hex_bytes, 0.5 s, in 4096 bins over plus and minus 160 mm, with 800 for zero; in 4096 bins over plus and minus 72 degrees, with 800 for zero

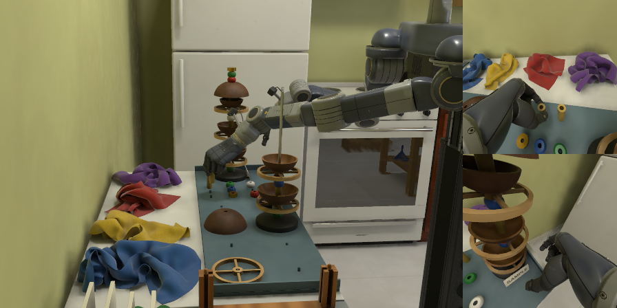R 94 463 1769, -33 91 -26, -62 0 78, 51, tips 15 -1 125, 15 88 125, 6 43 74, -10 40 66, -21 39 59. L -56 519 1555, -24 91 35, 81 0 58, 5, tips 15 -32 124, 16 -59 126, 7 -45 62, -10 -42 56, -22 -42 51. Base. Camera 601, 0 28 96, 100 -1 0

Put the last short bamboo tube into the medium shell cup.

800800800800800800A2C8018808047FE77E8027FC8037F38008008008008008008C7ABB2E57AD8048BCFFF800800800800800800800800800800800800800800800800800800
